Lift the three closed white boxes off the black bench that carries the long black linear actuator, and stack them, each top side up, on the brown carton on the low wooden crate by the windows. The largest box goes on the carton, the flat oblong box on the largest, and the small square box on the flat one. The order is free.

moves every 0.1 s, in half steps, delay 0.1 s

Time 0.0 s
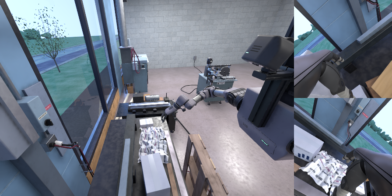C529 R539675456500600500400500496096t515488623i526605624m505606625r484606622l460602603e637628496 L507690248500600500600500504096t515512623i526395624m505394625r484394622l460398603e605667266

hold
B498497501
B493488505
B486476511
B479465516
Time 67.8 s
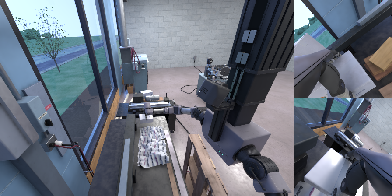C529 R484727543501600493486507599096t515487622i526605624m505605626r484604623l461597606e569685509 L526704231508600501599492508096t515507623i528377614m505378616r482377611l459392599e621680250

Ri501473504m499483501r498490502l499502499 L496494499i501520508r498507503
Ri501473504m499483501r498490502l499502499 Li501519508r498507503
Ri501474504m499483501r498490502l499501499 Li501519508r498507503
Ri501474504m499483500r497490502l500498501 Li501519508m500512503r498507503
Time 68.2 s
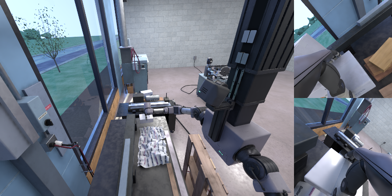C529 R484727543501600493486507599096t515487622i526605624m505605626r484604623l461599605e569685509 L525704231508600501599492508096t515507623i528377614m505378616r482377611l459392599e620681250

Ri501474504m499483500r497490502l499501499 Lt502456499i501519508r498507503
Ri501474504m499483500r497490502l499503499 Li502519508r498507503
Ri501474504m499483501r497490502l500498501 Li502519508r498507503 B500498500
Ri501474504m499483501r497490502 Li502519508m500512503r498507503 B500494500
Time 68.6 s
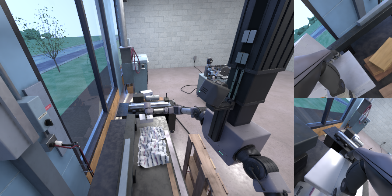C529 R484728543501600493486507599096t515487622i526605624m505605626r484604623l461599605e569685510 L525704231508600501599492508096t515506624i528377614m505377616r482377611l459392599e620681251

Ri502474504m499483501r497490502l500499501 Li502519508r498507503 B499489499
Ri502474504m499483500r497490502l500499501 Li502519508r498507503 B498485499
Ri501473504m499482500r497490502l499502499 Li502519508r497508503 B498481499
Ri502473504m499482501r497490502l499502499 Li502519508m500511503r497508503 B498478499
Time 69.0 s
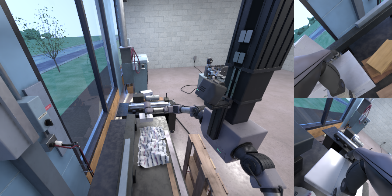C529 R484728550501600493487507599096t515487622i526605624m505604626r484604623l461598606e569685516 L524705238508600501599492507096t515506624i528377613m505377616r482377611l459392599e619681256

Ri502473504m499483501r497490502l499501500 Lt502456498i502519507r497507503 B498474498
Ri502474504m499483501r497490502l500498501 Li502519507r497507503 B498470498
Ri502474504m499483500r497490502l500499501 Li502519507r497507503 B497466498
Ri502474504m499483500r497490502 Li502519508r497507503 B496462497
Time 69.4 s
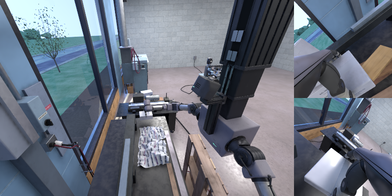C529 R483728563501600493487507599096t515487622i526605624m505605626r484604623l461598605e568685528 L522704250508600501599492507096t515506624i528377613m505377616r482377611l459392599e616681269

Ri502474504m499483500r497490502l500499500 Li502519508r497507503 B496458497
Ri502473504m499482501r497490502l499503498 Li502519508r497507503 B496454497
Ri502473504m499482501r497490502 Li502519508m500511503r497508503 B496452497
Ri502473504m499482501r497490502l498505497 Li502519508r497508503 B495449497
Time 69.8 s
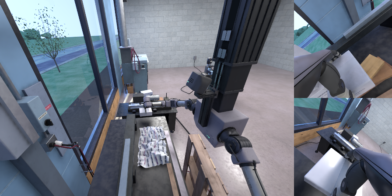C529 R482727583501600493488507599096t515487622i526605624m505605626r484604623l462596606e567685547 L518705270508600501599492506096t515506624i528377613m505377616r482377611l459392599e613681287

Ri502473504m499482501r497490502 Li502519508r497508503 B495445496
Ri502473504m499482501r497490502 Li503519508r497507503 B495443496
Rt501537502i502473504m499482500r497490502l499503499 Li503519508r497507503 B495439496
Ri502473504m499482500r497490502l499503499 Li503519508r497507503 B494437496
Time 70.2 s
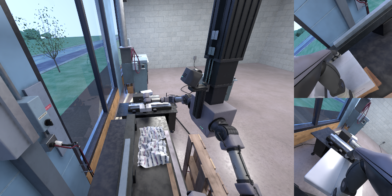C529 R481728608501600493489507599096t515487622i526605624m505604626r484604623l461598605e566685572 L514704295508600500600492505096t515505624i528376613m505376616r482376610l459392599e609681312

Ri502474504m499483500r497490502l500499500 Li503519508r497507504 B494435496
Ri502474504m499483500r497490502l500498501 Li503519508r497507504 B494433496
Ri502474504m499483500r497490502 Li503519508r497508504 B494430496
Ri502473504m499482501r497490502l499504498 Li503518508r497509504 B494428495
